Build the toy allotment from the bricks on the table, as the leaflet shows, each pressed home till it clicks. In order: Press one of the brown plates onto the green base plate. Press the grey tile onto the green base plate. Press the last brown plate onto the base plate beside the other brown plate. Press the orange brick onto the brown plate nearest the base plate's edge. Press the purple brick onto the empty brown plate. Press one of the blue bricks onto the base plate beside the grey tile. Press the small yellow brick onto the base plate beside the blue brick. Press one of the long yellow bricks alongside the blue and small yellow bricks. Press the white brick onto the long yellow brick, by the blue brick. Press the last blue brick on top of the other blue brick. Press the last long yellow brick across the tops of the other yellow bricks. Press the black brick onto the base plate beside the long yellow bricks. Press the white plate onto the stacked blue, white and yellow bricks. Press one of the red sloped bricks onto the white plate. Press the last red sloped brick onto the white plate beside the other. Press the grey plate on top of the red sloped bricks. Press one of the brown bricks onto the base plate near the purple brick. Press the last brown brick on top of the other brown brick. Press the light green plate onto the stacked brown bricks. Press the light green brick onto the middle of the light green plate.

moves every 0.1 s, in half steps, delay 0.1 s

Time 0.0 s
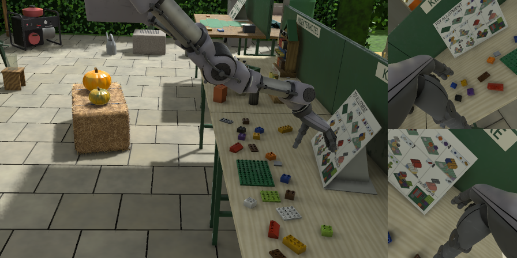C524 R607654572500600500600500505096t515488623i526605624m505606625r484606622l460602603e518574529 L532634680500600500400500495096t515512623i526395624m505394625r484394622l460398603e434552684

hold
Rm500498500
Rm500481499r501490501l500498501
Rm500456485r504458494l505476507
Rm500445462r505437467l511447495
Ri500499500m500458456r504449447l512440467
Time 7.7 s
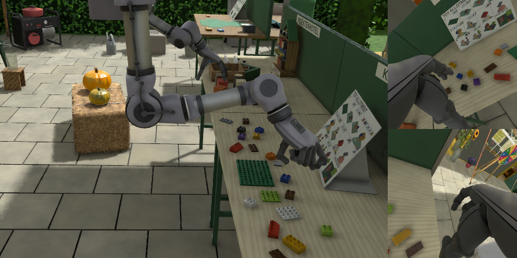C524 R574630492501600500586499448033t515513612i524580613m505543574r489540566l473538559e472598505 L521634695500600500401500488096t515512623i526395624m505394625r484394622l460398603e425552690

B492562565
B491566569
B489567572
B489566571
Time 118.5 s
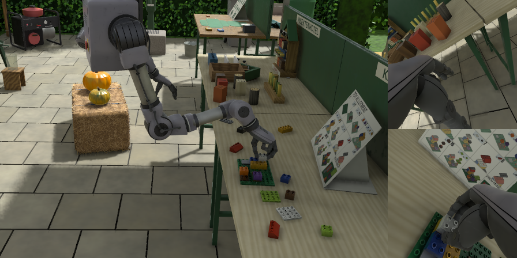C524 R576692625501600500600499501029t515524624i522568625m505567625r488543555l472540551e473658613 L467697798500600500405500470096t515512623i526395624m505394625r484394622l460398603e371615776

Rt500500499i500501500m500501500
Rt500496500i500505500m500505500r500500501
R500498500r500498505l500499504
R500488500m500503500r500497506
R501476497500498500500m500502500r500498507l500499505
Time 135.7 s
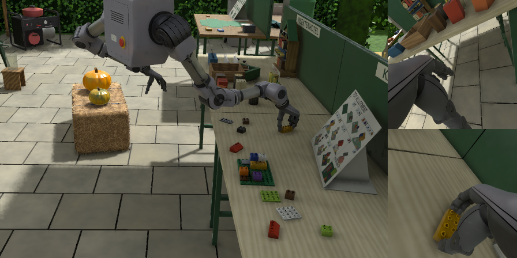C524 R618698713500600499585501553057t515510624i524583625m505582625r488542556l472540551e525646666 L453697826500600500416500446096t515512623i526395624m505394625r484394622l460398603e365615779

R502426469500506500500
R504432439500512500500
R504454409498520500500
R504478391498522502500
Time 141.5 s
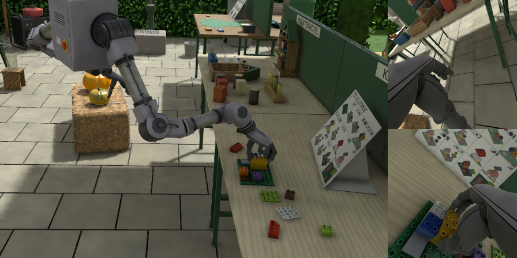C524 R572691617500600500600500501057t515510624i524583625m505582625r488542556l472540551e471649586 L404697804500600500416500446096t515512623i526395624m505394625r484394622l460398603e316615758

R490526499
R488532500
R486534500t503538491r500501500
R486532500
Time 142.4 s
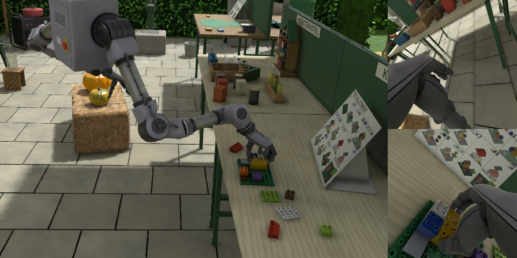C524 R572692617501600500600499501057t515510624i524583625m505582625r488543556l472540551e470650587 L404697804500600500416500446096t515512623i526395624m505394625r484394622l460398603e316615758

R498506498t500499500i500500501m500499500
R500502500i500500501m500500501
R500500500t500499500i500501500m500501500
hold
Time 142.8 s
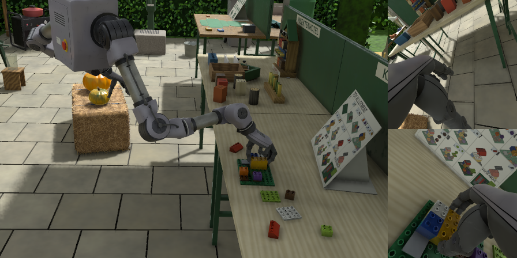C524 R572692617500600500600500501061t515507624i524584626m505584625r488543556l472540551e471649587 L404697804500600500416500446096t515512623i526395624m505394625r484394622l460398603e316615758

Rt500498499i500503499m500502499
Rt500494500i501506500m500506500r500499503l500499502
Rt500496500i500505500r500498506l500498505
Rt500499500i500502500m500503500r500497507l501498506
R500498500t500502500i500498500m500499500r500499505l500499505
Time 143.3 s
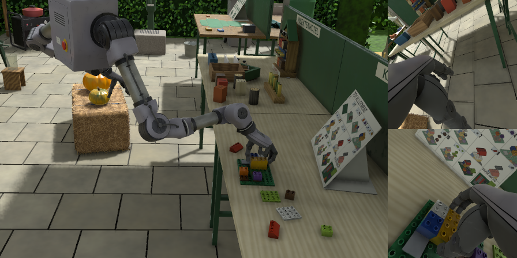C524 R572692617500600500600500501071t515503624i524590625m505589625r488542559l473539553e471649587 L404697804500600500416500446096t515512623i526395624m505394625r484394622l460398603e316615758

R500488500i500498500r500500504l500500503
R499476504500498500500t500504500i500497500r500500503l500500502
R499464522500492500500t500507500i500495500m500496500
R496462547500486500500t500510500i499492500m500492500
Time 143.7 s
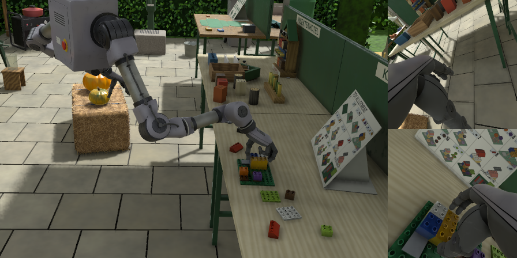C524 R572690618500600500600500501068t515505624i524588625m505588625r489540565l473538559e472649586 L404697804500600500416500446096t515512623i526395624m505394625r484394622l460398603e316615758

R494472579500478500500t500511500i499490500m500490500
R491488600500470500500t500505500i499490500m500489500
R490498610500466500500t500503500i500495500m500495500
R490500612500464500500t500502500i500496500m500495500
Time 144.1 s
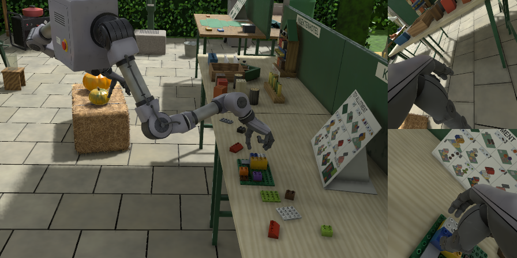C524 R570684632500600500599500516046t515516624i523577625m505578625r489540566l473538559e473651596 L404697804500600500416500446096t515512623i526395624m505394625r484394622l460398603e316615758

R490500612500464500500t500503500m500498500
R491500614500464500500t500499500i500500501m500499500
R491500614500466500500t501506500i500497500m500497500r500500499
R491500614500464500500t500501500i500499500m500499500r500500501
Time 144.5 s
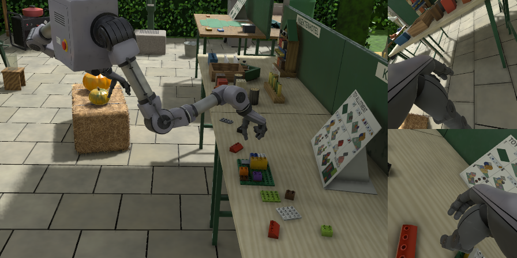C524 R568684655500600500591500541040t515518624i523574625m505574625r489540566l473538559e474653615 L404697804500600500416500446096t515512623i526395624m505394625r484394622l460398603e316615758

R491500614502464500500t500502500i500498499r500500501
R490502612502464502500i500501500m500501500r500500501
R489500614500464500500
R490500610500466500500
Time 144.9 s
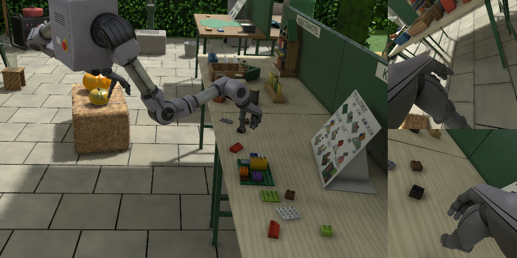C524 R566684679500600500577500563037t515520624i523572625m505573625r489540567l473538559e476650633 L404697804500600500416500446096t515512623i526395624m505394625r484394622l460398603e316615758

R491504604502468500500
R493508590502472500500
R493520568500480500500
R495530543500488500500
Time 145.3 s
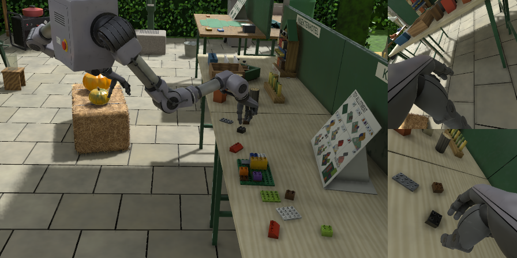C524 R565685699500600500563500578038t515520624i523573625m505573625r489540567l473538559e479643647 L404697804500600500416500446096t515512623i526395624m505394625r484394622l460398603e316615758

R496530519500494500500
R499518506
R500510500
hold
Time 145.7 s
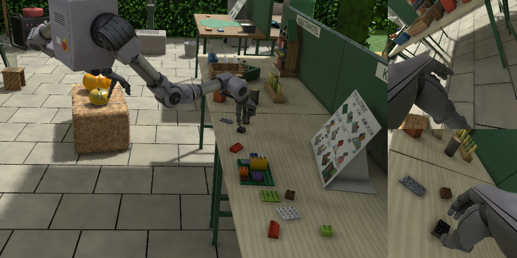C524 R564690707500600500556501583038t515520624i523573625m505573625r489540567l473538559e480641650 L404697804500600500416500446096t515512623i526395624m505394625r484394622l460398603e316615758

hold
hold
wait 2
R502498502
hold
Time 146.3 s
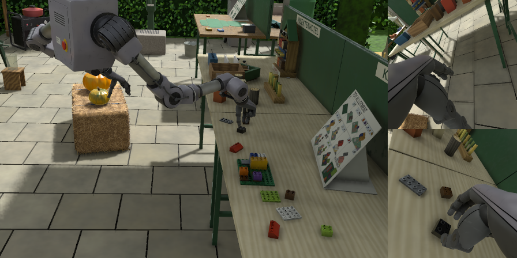C524 R564691707500600500556500583038t515520624i523573625m505573625r489540567l473538559e480641650 L404697804500600500416500446096t515512623i526395624m505394625r484394622l460398603e316615758

hold
hold
hold
R500506500
R500514500
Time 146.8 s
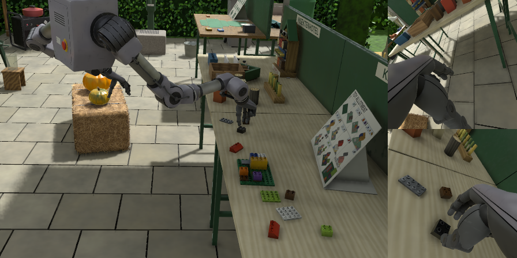C524 R564691707500600500556500583038t515520624i523573625m505573625r489540567l473538559e480640650 L404697804500600500416500446096t515512623i526395624m505394625r484394622l460398603e316615758

R498522500
R498528500
R500528500
R500524500t500501500i500498500m500498500
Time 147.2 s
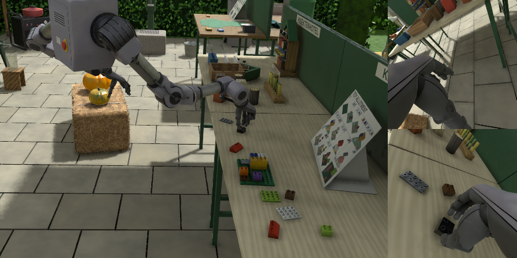C524 R564696707499600500556501583038t515520624i523573625m505573625r489540567l473538559e480640650 L404697804500600500416500446096t515512623i526395624m505394625r484394622l460398603e316615758

R500514500t500504500i500495500m500495500
R500508500
R500504500t500504500i500495500m500495500
Rt500503500i499495500m500495500
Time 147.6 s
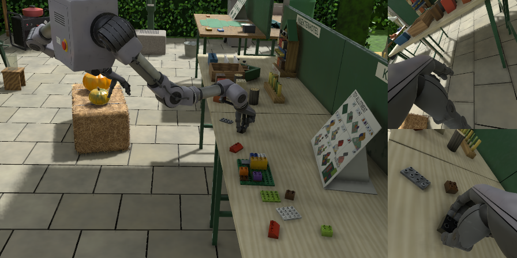C524 R564698707500600500556500583031t515523624i522569625m505569625r489540567l473538559e481640650 L404697804500600500416500446096t515512623i526395624m505394625r484394622l460398603e316615758

Rt500498500i500499500m500498500
Rt501512497i500494498m500495498r500500498l500500499
Rt502526492i499489496m500490495r500500497l500500497
Rt504536487i499484494m500485493r500500497
Rt504533488i499484495r500500497
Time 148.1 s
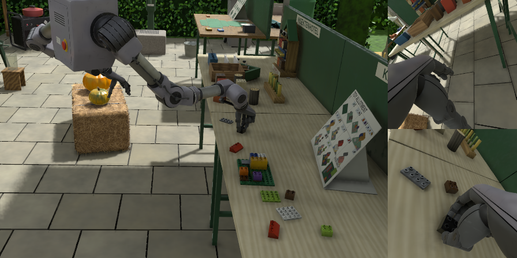C524 R564698707500600500556500583027t515525624i522566625m505566625r489540565l473538558e481640650 L404697804500600500416500446096t515512623i526395624m505394625r484394622l460398603e316615758

Rt504533488i499483495m500484494r500500497l500500498
R500498500r500500497l500500498
R500486500r500500497l500500498
R500470498t504533487m500484493r500501497l500501498
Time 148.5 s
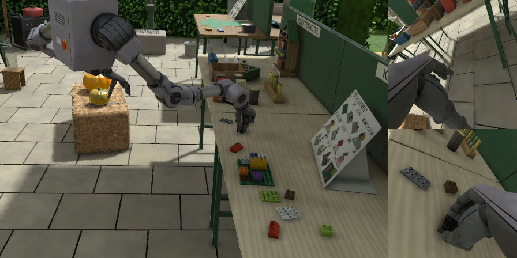C524 R564698707500600500556500583025t515526624i522566625m505566625r489540561l473538555e481640650 L404697804500600500416500446096t515512623i526395624m505394625r484394622l460398603e316615758

R502446488502504500500
R505430473500508500500r500501498l500501498
R509432442500516500500
R509450416500524500500i499482494r500501498l500501498
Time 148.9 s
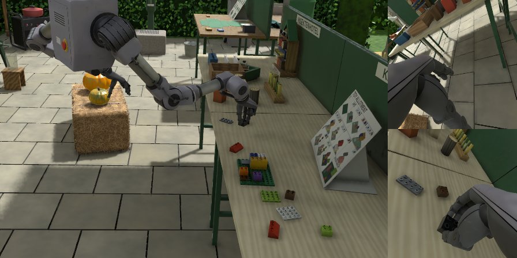C524 R565686703500600500559500581025t515526624i522566625m505566625r488541558l473539553e479642649 L404697804500600500416500446096t515512623i526395624m505394625r484394622l460398603e316615758

R511476394500530500500
R511492386500532502500
R514500389500532502500
R516500389498532500500
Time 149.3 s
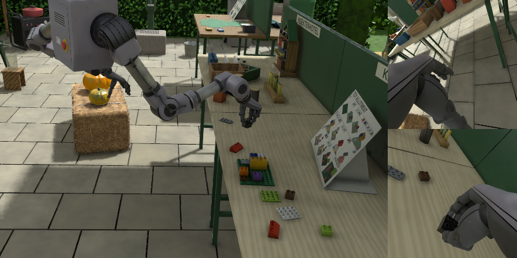C524 R567681681500600501575500566025t515526624i522566625m505566625r488542556l472540551e477649636 L403697804500600500416500446096t515512623i526395624m505394625r484394622l460398603e316615758

R514500387498532500500
R514500387500530500500
R514500387500532500500
R515500385500532500500
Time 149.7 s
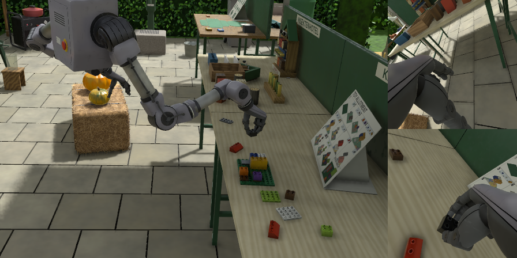C524 R570681658500600501588500548025t515526624i522566625m505566625r488542556l472540551e476652618 L403697804500600500416500446096t515512623i526395624m505394625r484394622l460398603e316615758

R514500387500532500500
R513500385498532500500
R514502387498532500500
R514500387500532500500
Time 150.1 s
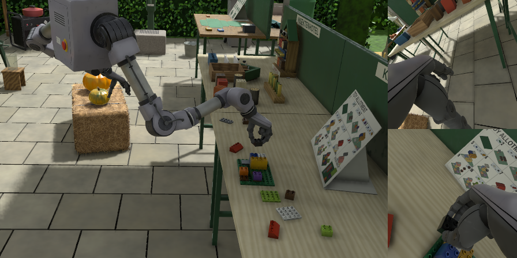C524 R572681638500600500596500529025t515526624i522566625m505566625r488542556l472540551e476651599 L404697804500600500416500446096t515512623i526395624m505394625r484394622l460398603e316615758

R513500397500530500500
R511502410500526500500
R509508430500520500500
R504514453498514500500
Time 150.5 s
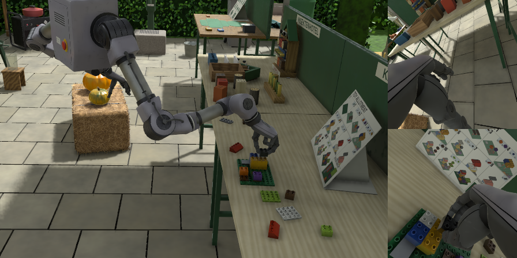C524 R575682614500600501600500506025t515526624i522566625m505566625r488542556l472540551e476645582 L404697804500600500416500446096t515512623i526395624m505394625r484394622l460398603e316615758

R503516475
R501512492
R500506500
hold
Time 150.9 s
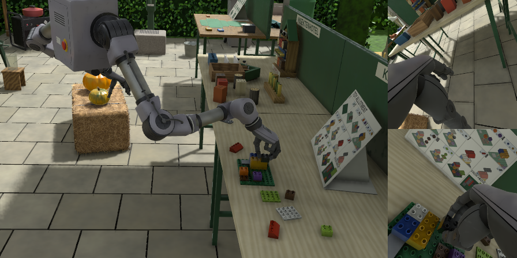C524 R576684609500600500600500501025t515526624i522566625m505566625r488542556l472540551e475643578 L404697804500600500416500446096t515512623i526395624m505394625r484394622l460398603e316615758

hold
hold
R500508500502500500500
R502518500
R500532498
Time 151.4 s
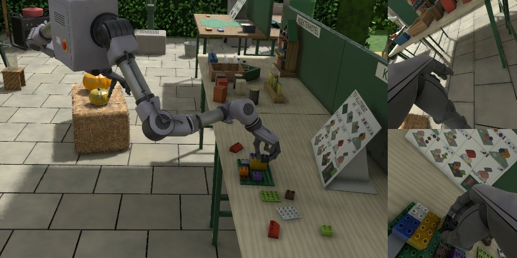C524 R576686609500600500600500501025t515526624i522566625m505566625r488542556l472540551e475644578 L404697804500600500416500446096t515512623i526395624m505394625r484394622l460398603e316615758

R500538498500502500500
R500538500
R500530500
R502522502
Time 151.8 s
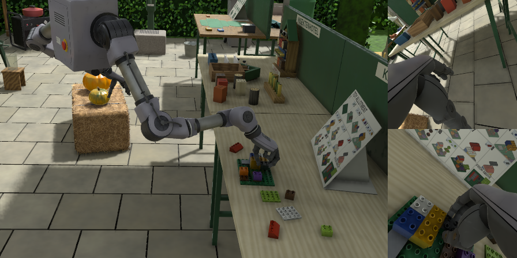C524 R576693609500600501600500501025t515526624i522566625m505566625r488542556l472540551e474646581 L403697804500600500416500446096t515512623i526395624m505394625r484394622l460398603e316615758

R500516502
R500508502
R498506500
hold
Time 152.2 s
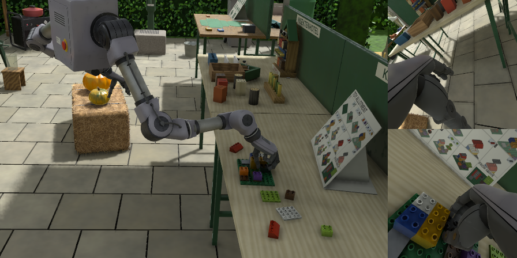C524 R576696609500600501600500501025t515526624i522566625m505566625r488542556l472540551e474647583 L404697804500600500416500446096t515512623i526395624m505394625r484394622l460398603e316615758

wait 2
R498504500
R498506500
R496510501
R496514501
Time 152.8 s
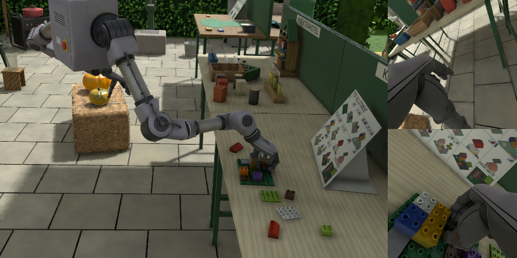C524 R576696609500600501600500500025t515526624i522566625m505566625r488542556l472540551e473647583 L404697804500600500416500446096t515512623i526395624m505394625r484394622l460398603e316615758

R494518499
R492520499
R492520499
hold
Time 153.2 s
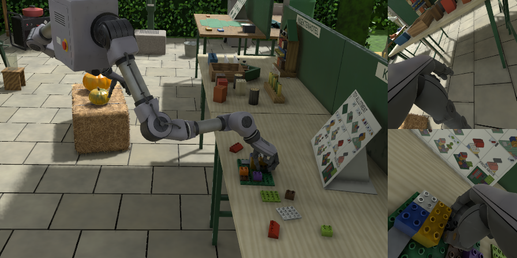C524 R576697609500600501600499501025t515526624i522566625m505566625r488542556l472540551e473647583 L404697804500600500416500446096t515512623i526395624m505394625r484394622l460398603e316615758

R490520499
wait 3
R494510501t502517495i499491497m500492497
R498502500t500499500i500499500m500499500
R500500500i500501500m500500499
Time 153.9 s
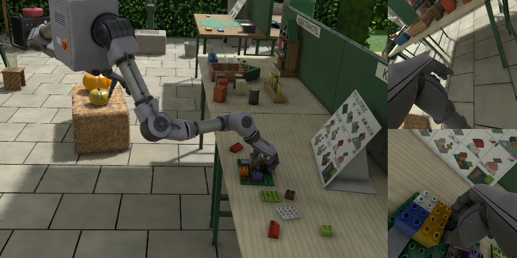C524 R576697609500600501600500501026t515526624i522567625m505566625r488542556l472540551e473647583 L404697804500600500416500446096t515512623i526395624m505394625r484394622l460398603e316615758

R500500500m500501500
Rt500501500i500501500
Rt500500499i500501500m500501500
Rt500496500i500504500m500504500
R500498500m500504500
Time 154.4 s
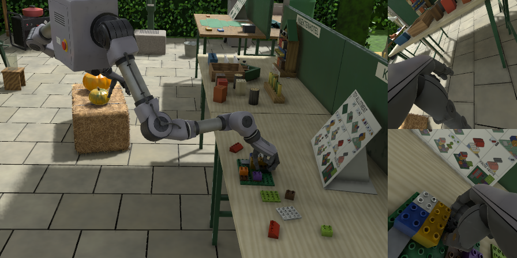C524 R576697609500600501600500500030t515523624i522569625m505568625r488542556l472540551e473647584 L404697804500600500416500446096t515512623i526395624m505394625r484394622l460398603e316615758

R500488500m500502500
R500476500t500499500m500501500r500499505l500499504
R502458500t500501500r500498506l501498505
R502444500r500498506l501498506
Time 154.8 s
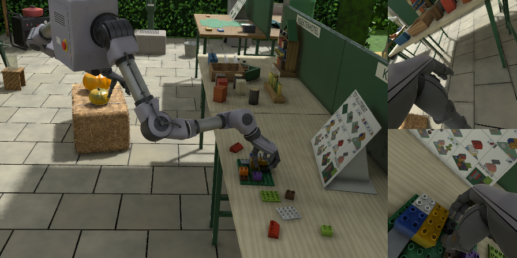C524 R576694609500600501600500500037t515520624i523572625m505572625r488541559l473539553e474646583 L404697804500600500416500446096t515512623i526395624m505394625r484394622l460398603e316615758

R502448500r500499505l500499505
R500466500r500500504
R498484500
hold
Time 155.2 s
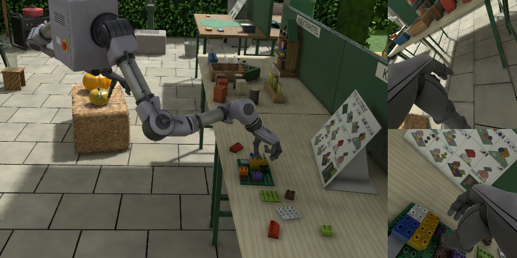C524 R576685609500600501600500500036t515521624i523572625m505572625r489540565l473538559e475644579 L404697804500600500416500446096t515512623i526395624m505394625r484394622l460398603e316615758

R500500500
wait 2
Rt500497501i500505501m500496498
Rt500487502i501516502m500483487
Rt500476501i502526501m500476471
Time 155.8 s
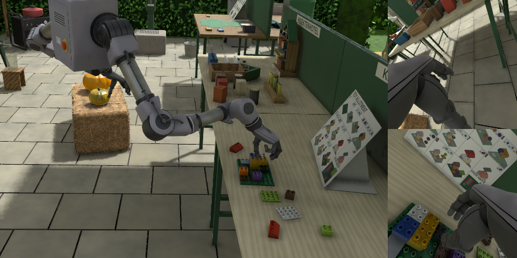C524 R576684609500600501600500500037t515520624i523573626m505571624r489540566l473538559e475643578 L404697804500600500416500446096t515512623i526395624m505394625r484394622l460398603e316615758

Rt500473499i502525499m500477457
Rt501479497i502517497
Rm500497483
Rm500499494
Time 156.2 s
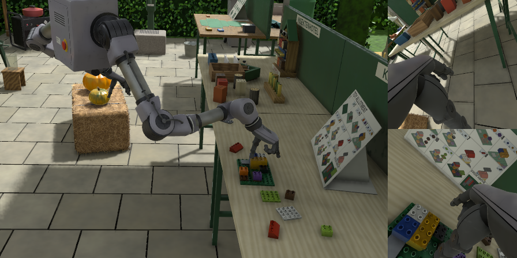C524 R576684609500600501600500500065t515492624i526602626m505543582r489540566l473538559e475643578 L404697804500600500416500446096t515512623i526395624m505394625r484394622l460398603e316615758

Rt500499500i500501500m500500495
R502500498t500506501i500498500
R504500487500498498500t500510501i500495501
R509500473t499512501i499493500
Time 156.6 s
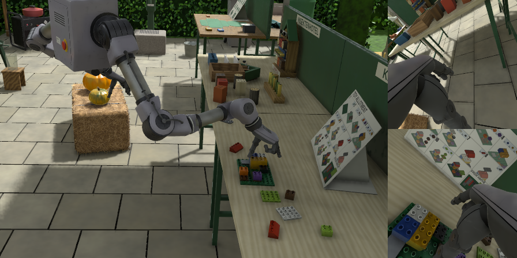C524 R576684609500600501600500500070t515488623i526603625m505543575r489540566l473538559e475643578 L404697804500600500416500446096t515512623i526395624m505394625r484394622l460398603e316615758

R515500448500494500500t499511501i499493500
R523500426500492500500i500493499
R527498410500490500500i499493497
R526500408500490498500t500501497i499491493
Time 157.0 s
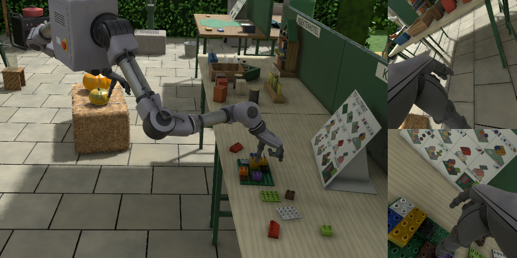C524 R579685600500600500600500504049t515503626i525593626m505543574r489540566l473538559e477638571 L404697804500600500416500446096t515512623i526395624m505394625r484394622l460398603e316615758

R524504416500492498500t501505492i500492490
R521512431500494498500t501508488i500496493
R516520450500494500500t500504493i500496493
R510526470t500503493
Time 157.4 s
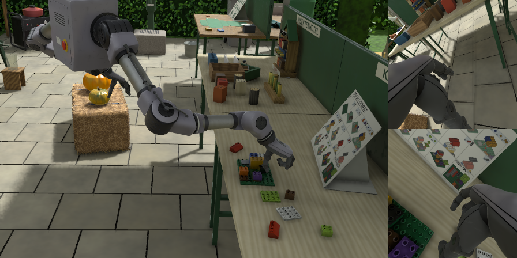C524 R584686582501600501599499510038t516509618i524582617m505543574r489540566l473538559e479629562 L404697804500600500416500446096t515512623i526395624m505394625r484394622l460398603e316615758

R504522487t500502501i500497499
R500518498t500507499i499494499m500500498r500500498l500500499
Rt500501500i500500499m500501500r500500501l500500501
R500502500t500503498i500498498r500500499l500500499
